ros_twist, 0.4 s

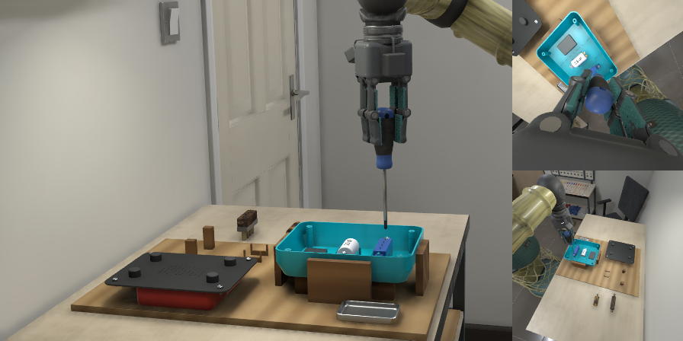R 538 -1 1113, 0 1 -100, -85 -52 0, 31. Base. Camera 395 1362 1339, 25 -95 -20, -97 -25 -4

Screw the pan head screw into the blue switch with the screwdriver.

twist: {linear: {x: 0.000, y: 0.001, z: 0.005}, angular: {x: 0.00, y: -0.03, z: 2.03}}
gripper: {position: 0.000}
cmd_vel: {linear: {x: 0.000, y: 0.000}, angular: {z: 0.000}}
